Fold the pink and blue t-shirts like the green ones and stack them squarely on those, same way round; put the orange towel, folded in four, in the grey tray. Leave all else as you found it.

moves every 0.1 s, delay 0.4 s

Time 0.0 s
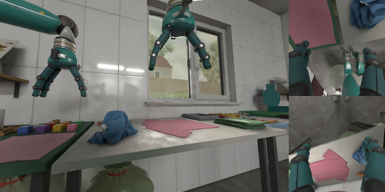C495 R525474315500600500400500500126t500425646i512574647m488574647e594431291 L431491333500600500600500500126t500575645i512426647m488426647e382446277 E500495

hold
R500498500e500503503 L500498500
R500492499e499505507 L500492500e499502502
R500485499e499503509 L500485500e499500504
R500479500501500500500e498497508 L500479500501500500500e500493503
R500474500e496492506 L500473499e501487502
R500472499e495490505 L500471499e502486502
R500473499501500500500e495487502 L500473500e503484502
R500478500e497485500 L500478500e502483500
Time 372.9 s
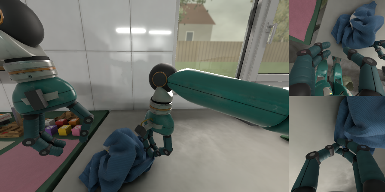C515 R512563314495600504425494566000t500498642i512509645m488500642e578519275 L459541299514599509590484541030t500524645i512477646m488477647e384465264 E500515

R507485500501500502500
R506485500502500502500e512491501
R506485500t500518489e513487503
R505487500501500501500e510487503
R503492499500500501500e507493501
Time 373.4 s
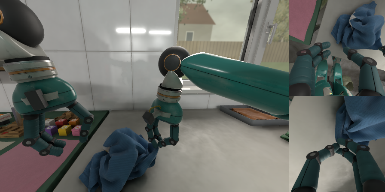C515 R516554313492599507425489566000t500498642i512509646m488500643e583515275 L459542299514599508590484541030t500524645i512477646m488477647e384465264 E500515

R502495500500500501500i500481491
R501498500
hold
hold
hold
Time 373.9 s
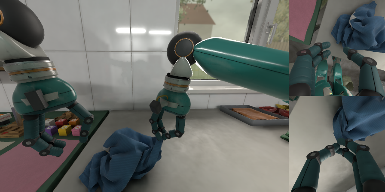C515 R517549314490599509426486565000t500499642i512509646m488501643e587511276 L459542299514599508590484541030t500524645i512477646m488477647e384465264 E500515

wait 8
R500498500501500500500
R501496500
R503493501501501500500
R504490501502502500500
R505486501502503500500e507487503
R506483502502504499500e509480505
R507482502502504499500e508482504
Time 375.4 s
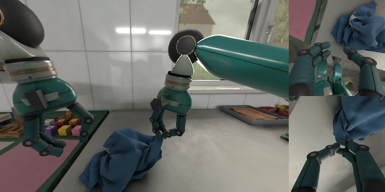C515 R518548313490599510426486565000t500499642i512509646m488501643e588510276 L459542299514599509590484541030t500524645i512477646m488477647e384465264 E500515

R507482501503503500500e507487502
R507481501503503500500e508484503
R507481502502504500500e509479504
R507482502502504499500e507482503
R506481502503504499500e505486501
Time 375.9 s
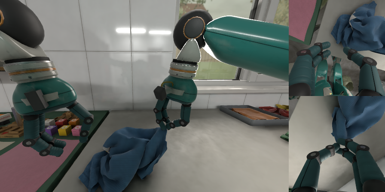C515 R521540314491599515430483569000t500499642i512509646m488501643e592502277 L459542299514599509590484541030t500524645i512477646m488477647e384465264 E500515

R506481501503504500500e506483501
R507481501503503500500e508478501
R507482502503503499500e507481501
R506481502502504500500e504485500
R506482502502504500500m500489494e505483500
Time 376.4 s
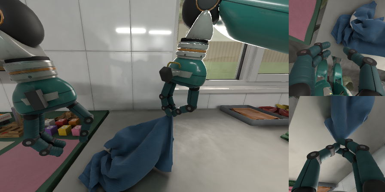C515 R524529315493598521435480573000t500499642i512509646m488501643e596493279 L459541299514599509590484541030t500524645i512477646m488477647e384465264 E500515

R507483502503503499500e507478499
R506486501502503499500e505483499
R504487501502502500500
R502492501501501500500
R502495501
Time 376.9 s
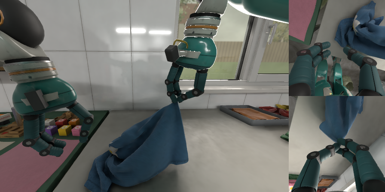C515 R528519317495596526439476576000t500499642i512509646m488501643e599482279 L459542299514599508590484541030t500524645i512477646m488477647e384465264 E500515

R501498500500501500500
hold
R500500500
hold
hold
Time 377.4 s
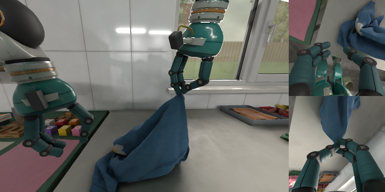C515 R530514317496596529442475577000t500499642i512509646m488501643e600479278 L459542299514599508590484541030t500524645i512477646m488477647e384465264 E500515

hold
hold
hold
hold
hold
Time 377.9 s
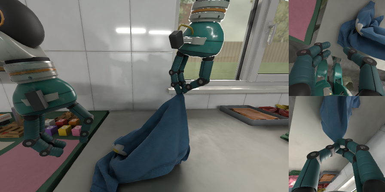C515 R530514317496596529442475577000t500499642i512509646m488501643e600479278 L459542299514599509590484541030t500524645i512477646m488477647e384465264 E500515

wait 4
R500498500
R499496501500501501500
R498493502
R498491502500502502500
R498487502500503503500
R497484503500504503500
R496482504500504503500
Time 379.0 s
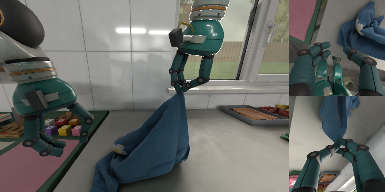C515 R529512318496596529443474578000t500499642i512509646m488501643e600479279 L459542299514599509590484541030t500524645i512477646m488477647e384465264 E500515

R496481504500504503500e498484502
R496480504500504504500e500479500
R496479505500504504500e498482500
R496479505499504504500
R496481504499505504500
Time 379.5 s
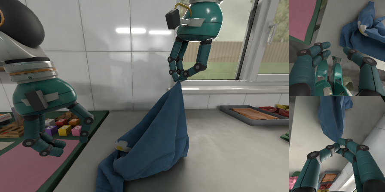C515 R528504319492595529450471582000t500499642i512509646m488501643e598474280 L459542299514599508590484541030t500524645i512477646m488477647e384465264 E500515

R496480504500505504500
R496479504500504504500
R496479505500504504500
R496480505500505503500
R495480504500504503500
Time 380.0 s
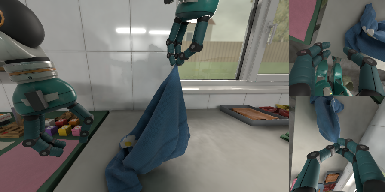C515 R525493322488595529459468586000t500499642i512508646m488501643e597467280 L459542299514599508590484541030t500524645i512477646m488477647e384465264 E500515

R495480504500504504500m500488494
R496480504500505504500
R496481504499505504500e497484499
R496480505499504504500e498479497
R496480505500504504500e497483497
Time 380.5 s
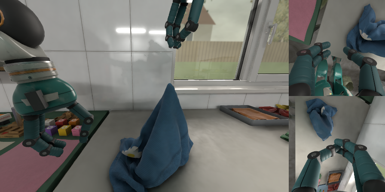C515 R523480324483594530470466589000t500501641i512502644m488501643e593462281 L459542299514599509590484541030t500524645i512477646m488477647e384465264 E500515

R496479504500504504500
R496480504500504504500t500514492i500490495m500489495
R496481504500505503500t500508496i500495498m500495498
R496481504500505503500t500501499i500499500m500499500
R496481504500504504500t500496501i500504501m500504502
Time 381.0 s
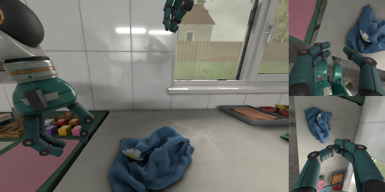C515 R521470327479593531479465591000t500501641i512502644m488501643e591454280 L459542299514599509590484541030t500524645i512477646m488477647e384465264 E500515

R497486503t500495502i500505502m500504503
R498493501500501501500t500495501m500504502
Rt500496501
Ri500501500
R501501500500499500500t500505498i500496498m500497498
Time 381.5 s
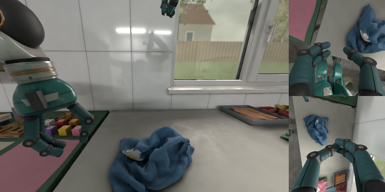C515 R518460329476591532488464592000t500497643i512506646m488504645e587449280 L459542299514599509590484541030t500524645i512477646m488477647e384465264 E500515

R502504500500498499500t500514494i500489495m500489495
R505509499501495499500t500514493i500489495m500489495
R508515499501491498500t500504498i500496498m500495498
R511521499501488497500t500492502i500504501m500505501
R514526498502485496500t500487503i500508502m500508502
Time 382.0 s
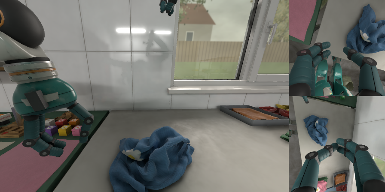C515 R519461329476592532486464592000t500498642i512505645m488505645e587449280 L459542299514599509590484541030t500524645i512477646m488477647e384465264 E500515

R516528498502483496500t500487503i500509502m500509502
R515529498502483496500t500492502
R515529498502483496500t500495501i500505501m500505501
R516529498502483496500t500498500i500503500m500503500
R515528498502483496500t500497500i500503500m500503500
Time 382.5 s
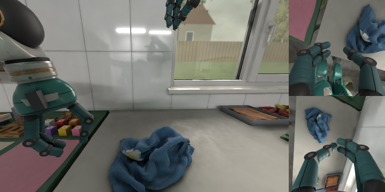C515 R526474327473592528460463584009t500486645i512512647m488512647e596458279 L459542299514599509590484541030t500524645i512477646m488477647e384465264 E500515

R515529498502483495500t500499500
R515529498502483495500t500497500i500503499m500503499
R515529498501483496500
R514529498501483496500t500497500i500503500m500503500
R514530498502483496500e512511491
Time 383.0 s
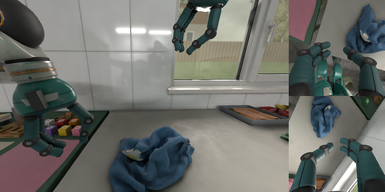C515 R534490326473594523432465565017t500483645i512517647m488516647e604468276 L459542299514599509590484541030t500524645i512477646m488477647e384465264 E500515

R513530498502483496500t500498500i500503500m500503500
R511529497503483497500i500502500m500502500
R510529497503483498500t500498500i500502500m500502500
R509529498503483498500
R507529498503483499500t500498500i500501500m500501500
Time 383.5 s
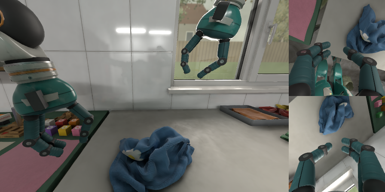C515 R541505325473595517415468541023t500479645i512520647m488520646e611475271 L459542299514599509590484541030t500524645i512477646m488477647e384465264 E500515

R506530497504483499500t500499500m500501500
R506529497504483499500t500499500i500501500m500501500
R506530497503483499500i500501500m500501500
R507530498503483499500t500499500i500502500m500502500
R506530498504483499500i500501500m500501500
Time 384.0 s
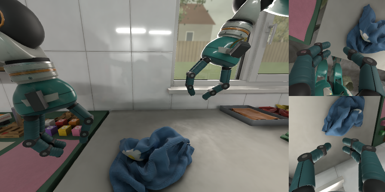C515 R545521323471595514405470510028t500477645i512522647m488522646e616483266 L459542299514599508590484541030t500524645i512477646m488477647e384466264 E500515

R506529497504483499500t500499500i500501500m500501500
R505526497503485499500
R504521498502488499500
R503514499502492499500
R502508500501496499500
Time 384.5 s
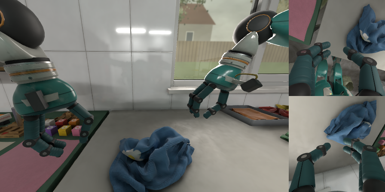C515 R549539321469595510407472474031t500476645i512523647m488523647e618491262 L459542299514599509590484541030t500524645i512477646m488477647e384466264 E500515

R500503500500498500500
hold
R500500500
hold
R500500500 L500500500500499500500
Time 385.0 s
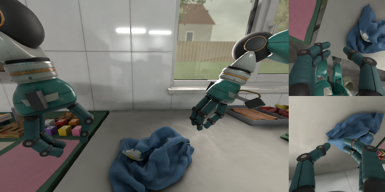C515 R550544321469595508411474464031t500475645i512523647m488523647e618494261 L459542299514599509590484541030t500524645i512477646m488477647e384466264 E500515

R499499501501499499500 L501500500500497500500
R499498502501497499500 L501500500499495500500
R498497504501495499500 L502499500499490499500
R497497505502494498500 L503499500499486499500
R497496506503493497500 L504499499498483499500
R497495507503492497500 L504499499498482499500
